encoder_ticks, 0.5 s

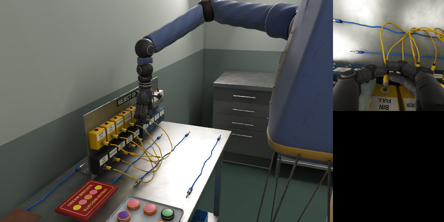R joints 101 36 -117 105 -67 1 66, 755 -200 162, 3 0 -100, -1 100 0, 0, tips 0 -14 158, 15 4 160, -15 12 160. Torso joints 860. Base. Camera 150 938 689, 37 -86 -35, -92 -39 -2
3191,2459,713,3237,1287,2058,2802,0,0,-14,158,15,4,160,-15,12,160,860,0,0,2048

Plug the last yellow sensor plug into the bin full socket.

3192,2456,710,3223,1295,2054,2750,0,0,-7,154,15,-1,157,-15,5,157,860,0,0,2048
